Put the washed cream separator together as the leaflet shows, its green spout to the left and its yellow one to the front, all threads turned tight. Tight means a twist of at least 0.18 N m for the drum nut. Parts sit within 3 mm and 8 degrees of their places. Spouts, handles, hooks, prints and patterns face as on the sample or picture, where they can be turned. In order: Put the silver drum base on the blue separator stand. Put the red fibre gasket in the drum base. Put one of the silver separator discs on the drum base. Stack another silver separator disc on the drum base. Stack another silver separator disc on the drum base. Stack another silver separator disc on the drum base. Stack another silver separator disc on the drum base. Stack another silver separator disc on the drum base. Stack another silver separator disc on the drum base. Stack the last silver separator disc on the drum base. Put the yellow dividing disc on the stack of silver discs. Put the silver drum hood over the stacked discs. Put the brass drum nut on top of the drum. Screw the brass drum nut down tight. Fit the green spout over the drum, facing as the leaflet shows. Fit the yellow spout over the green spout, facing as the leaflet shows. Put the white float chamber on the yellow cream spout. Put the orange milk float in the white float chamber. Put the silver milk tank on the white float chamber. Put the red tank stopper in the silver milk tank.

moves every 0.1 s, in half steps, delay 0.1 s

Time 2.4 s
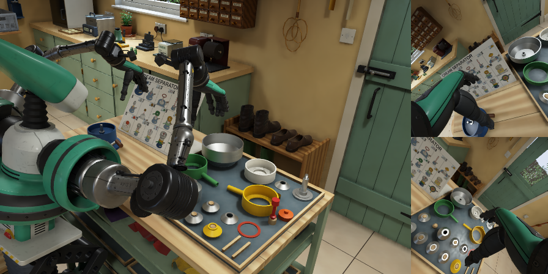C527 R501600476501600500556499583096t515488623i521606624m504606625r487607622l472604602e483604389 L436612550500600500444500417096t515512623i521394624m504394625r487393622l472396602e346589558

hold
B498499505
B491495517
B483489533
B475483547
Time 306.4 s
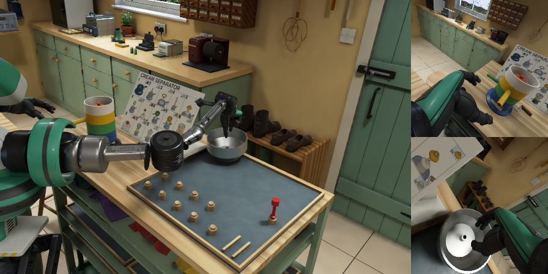C527 R529655563509599511525487596034t515523624i524571626m506571625r490540566l479539560e475624465 L345644567580558511514500401086t515504624i524403625m506403626r490459566l478461560e247664501

R498522500
hold
hold
hold
hold
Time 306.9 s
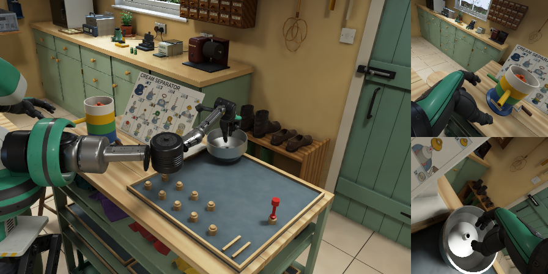C527 R528659563509599511526487596034t515523624i524571626m506571625r490540566l479539560e475625464 L345644567580558511514500401086t515504624i524403625m506403626r490459566l478461560e247664501

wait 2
R504518506498500500500
R506536512
R506550514496500500500
R508556512
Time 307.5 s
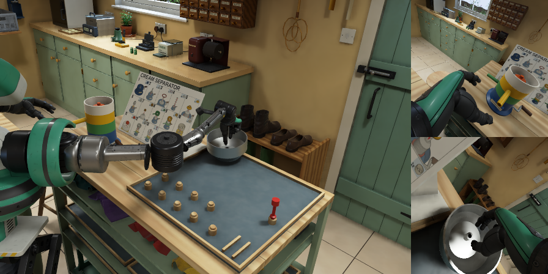C527 R529666565509599509526489596034t515523624i524571626m506571625r490540566l479539560e475625467 L345644567580558511514500401086t515504624i524403625m506403626r490459566l478461560e247664501

R506554508
R504546504
R504534502
R502524502
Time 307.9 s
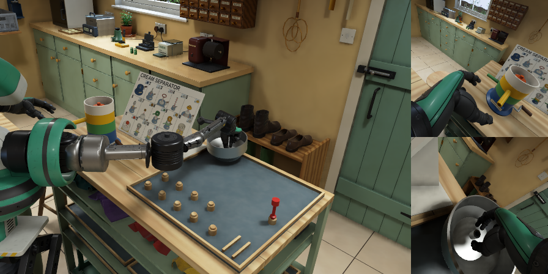C527 R531675566509599509526489596034t515523624i524571626m506571625r490540566l479539560e475626469 L345644567580558511514500401086t515504624i524403625m506403626r490459566l478461560e247664501

R500512500
hold
hold
Rt500503500i500497500m500497500
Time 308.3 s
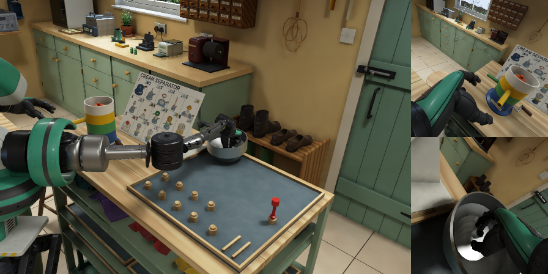C527 R531677566509599509526489596034t515523624i524571626m506571625r490540566l479539560e475626470 L345644567580558511514500401086t515504624i524403625m506403626r490459566l478461560e247664501

Rt500509500i500491500m500491500
Rt500512500i500487500m500488500
Rt500504500i500495500m500497500
Rt501507498i499497498m500498498r500500499l500500499
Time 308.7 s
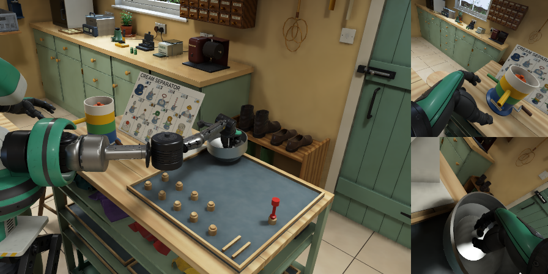C527 R531677566509599509526489596017t515530625i524562626m506562626r490540566l479539560e475626470 L345644567581558511514500401086t515504624i524403625m506403626r490459566l478461560e247664501

Rt502514495i499495497m500496497r500500497l500500497
Rt502519493i499491496m500492496l501500497
Rt502516494r500500497
Rt501517494i498489497m500492497r500500497l501501497
hold
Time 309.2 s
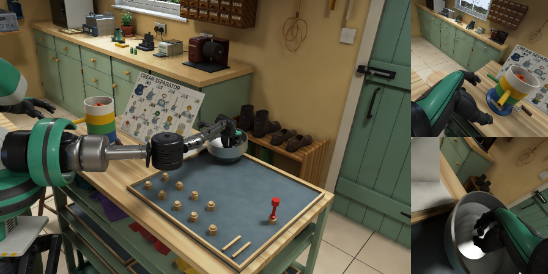C527 R531678566509599509526489596014t515533623i524563625m506561624r491540563l479539556e475626470 L345644567580558511514500401086t515504624i524403625m506403626r490459566l478461560e247664501

Ri498490497r500500497l500500498
R500494500r500500497l500500498
R500480500
R500460500
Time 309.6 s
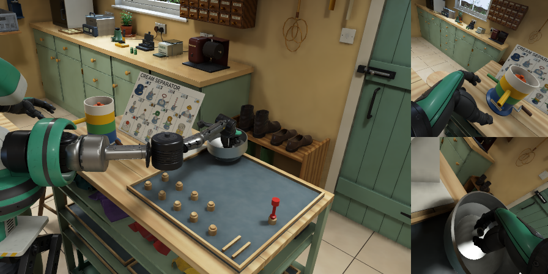C527 R531677566509599509526489596014t515533623i524562625m506561624r491540559l479539554e475626470 L345644567580558511514500401086t515504624i524403625m506403626r490459566l478461560e247664501

R500438500500498500500t502517494r499501498l500501499
R498420500
R500404500498496500500
R502394500498496500500r500501499l500501499
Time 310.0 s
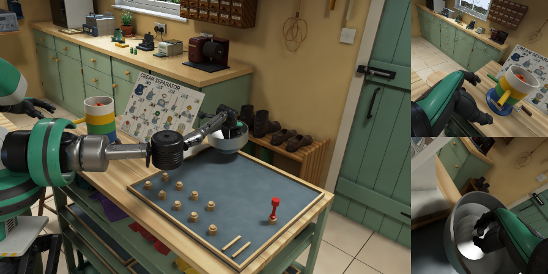C527 R531663566509599509524489596014t515533623i524562625m506561624r490540557l479541552e475625471 L345644567580558511514500401086t515504624i524403625m506403626r490459566l478461560e247664501

R500390500498496500500
R500388500498494500500
R498386500498494500500r500502499
R494388502498494500500
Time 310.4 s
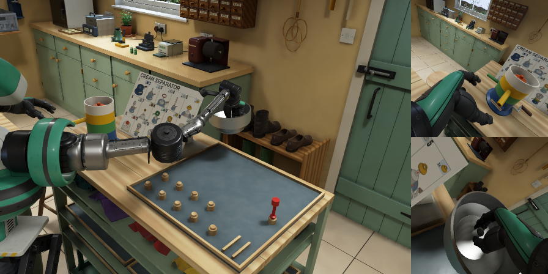C527 R531643566508599508521490597014t515533623i524562625m506561624r490541557l478541551e473622477 L345644567580558511514500401086t515504624i524403625m506403626r490459566l478461560e247664501

R484390502498494500500e474442557
R470394503498494500500
R450404504498494500500
R430420510496494500500
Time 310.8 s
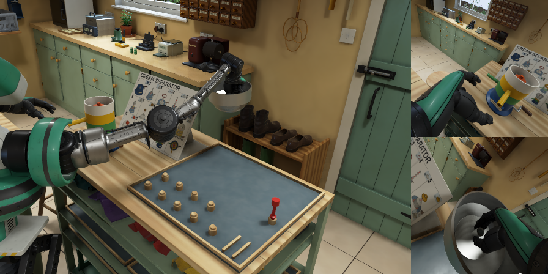C527 R526618567506600507516492598014t515533623i524562625m506561624r490543556l478541551e468610490 L345644567580558511514500401086t515504624i524403625m506403626r490459566l478461560e247663501

R414444513496492500500
R402466513498492502500
R396490513498492502500
R392502513498492502500
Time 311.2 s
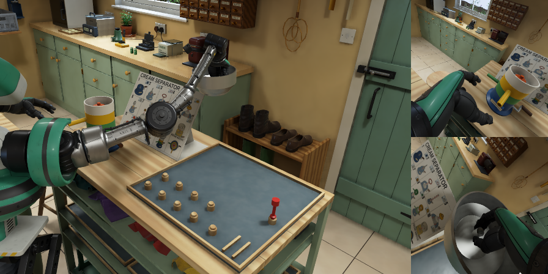C527 R510608569506600506512494599014t515533623i524562625m506561624r490543556l478541551e468611488 L345645567580558511514500401086t515504624i524403625m506403626r490459566l478461560e247663501

R392510513498492504500e511516480
R392514513496492504500e506510484
R392514513496492504500
R391514515498490504500
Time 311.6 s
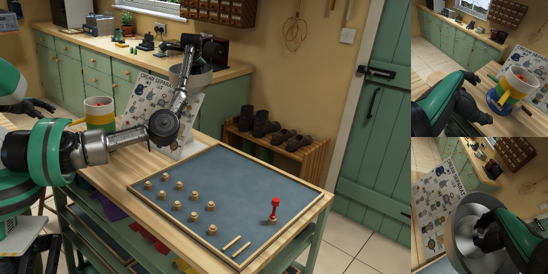C527 R484610573505600504506496600014t515533623i524562625m506561624r490543556l478541551e471616484 L345644567580558511514500401086t515504624i524403625m506403626r490459566l478461560e247664501

R391514515498490504500
R394514513498492504500
R394514513498492502500
R394512513498492502500m499491496
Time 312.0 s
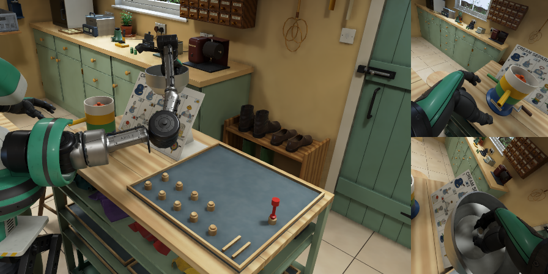C527 R461613576503600503499497600014t515533623i524562625m506561624r490543556l478541551e470617486 L345644567580558511514500401086t515504624i524403625m506403626r490459566l478461560e247664501

R394512513498492502500e487492524
R394512513498492504500e487490526
R394512513498494504500e485492532
R396512513498494502500e481494537
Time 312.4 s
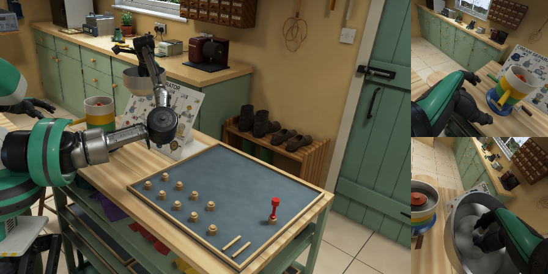C527 R438616579501600501494499600013t515533623i524562625m505561624r490543556l478541551e467615492 L345644567580558511514500401086t515504624i524403625m506403626r490459566l478461560e247664502

R396510513500494502500e477490541
R396512513500494502500e473490543
R394512513500494502500e469488547
R396512513498496502500e464490549
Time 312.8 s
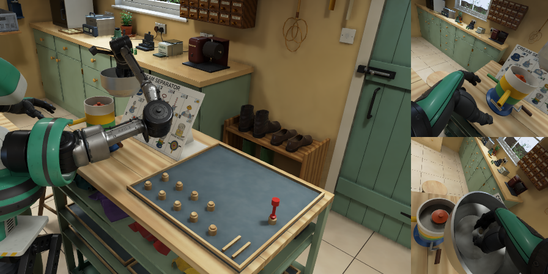C527 R416619583501600500489500599013t515533623i524562625m505561624r490543556l478541551e462613502 L345644567580558511514500401086t515504624i524403625m506403626r490459566l478461560e247663501

R404512511498496502500e465488545
R418514509500496500500
R444516506
R470520503
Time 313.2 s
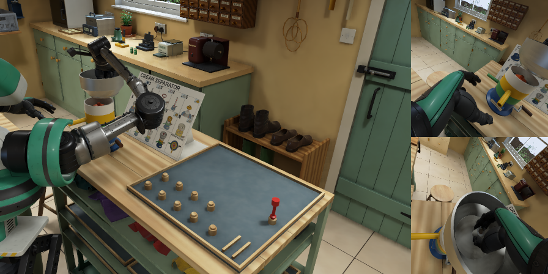C527 R396622585500600500486501599013t515533623i524562625m505561624r490543556l478541551e455611510 L345644567581558511514500401086t515504624i524403625m506403626r490459566l478461560e247664502

R488512500500500502500
hold
hold
hold
